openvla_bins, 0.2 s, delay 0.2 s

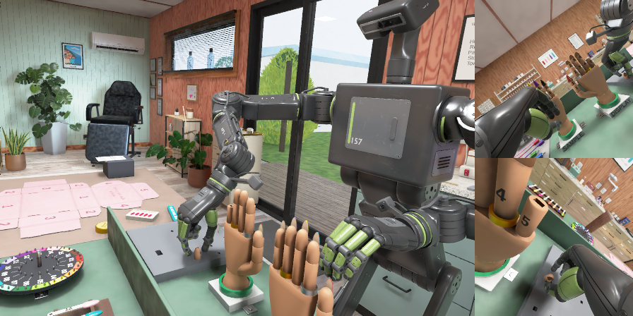R -91 203 702, -6 98 21, -84 6 -54, 13, tips 15 27 125, 15 66 125, 7 43 74, -10 40 66, -21 39 60. L 156 183 516, -67 74 -5, 67 64 38, 8, tips 15 -36 124, 21 -58 125, 4 -58 125, -12 -58 122, -28 -60 109. Camera 1218, 6 -98 -21

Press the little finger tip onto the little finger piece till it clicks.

128 128 128 128 128 128 14 128 133 128 128 125 129 128 128 128 128 128 128 128 128 128 128 128 128 128 128 128 20 128 128 128 128 128 128 128 128 128 128 128 128 128 128 128
